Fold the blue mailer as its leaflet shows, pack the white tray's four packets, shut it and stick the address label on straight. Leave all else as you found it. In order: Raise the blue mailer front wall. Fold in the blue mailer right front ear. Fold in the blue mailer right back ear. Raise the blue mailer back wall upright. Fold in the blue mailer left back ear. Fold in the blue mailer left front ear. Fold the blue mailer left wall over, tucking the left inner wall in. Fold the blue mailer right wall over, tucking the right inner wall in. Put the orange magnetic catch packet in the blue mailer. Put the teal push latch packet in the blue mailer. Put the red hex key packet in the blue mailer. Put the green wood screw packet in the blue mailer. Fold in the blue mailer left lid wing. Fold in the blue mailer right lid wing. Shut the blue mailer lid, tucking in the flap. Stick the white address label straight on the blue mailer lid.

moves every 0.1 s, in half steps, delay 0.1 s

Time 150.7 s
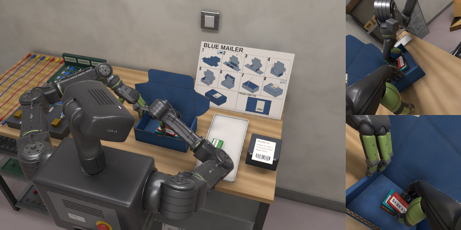C542 R481741495500600500532500595039t515516624i521572625m504568625r488565622l473567609e528721427 L442730510503600500406503535076t515499624i521408625m504407625r488407621l473408608e360686477

R501470499t500488500i500514500m500520500r500520500l499520500
R506450497500496500500t500490500i500511500m500516500l500519500 Lm500500502
R510440495500492500500t500495500
R522452490500484500500t500501500
R533474484500474500500
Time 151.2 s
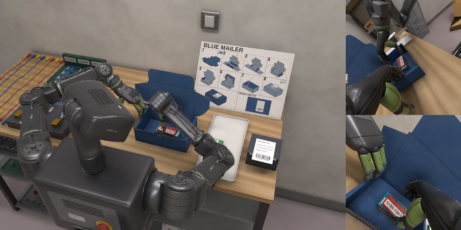C542 R484729494500600500523500597063t515507624i521585625m504585626r488585622l473588609e530716428 L442730510503600500406503535076t515499624i521408625m504407625r488407621l473408608e360686477

R540490483500468500500
R543496482500466500500 Lm500501502
R544498481499464501500
R543500480499464501500
R543500482500466500500
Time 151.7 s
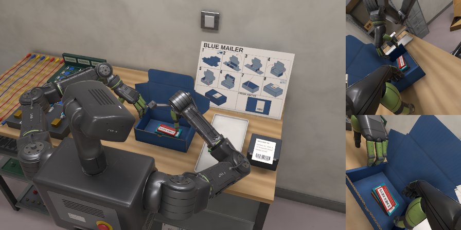C542 R496728489500600500490500600062t515508624i521585625m504585626r488585622l473588609e543716418 L442730510503600500406503535076t515499624i521408625m504407626r488407621l473408608e360686477

R543498482500466500500
R543500482499464501500
R542500481500464500500
R542498481500464500500 Lm500500501
R542498484500464500500
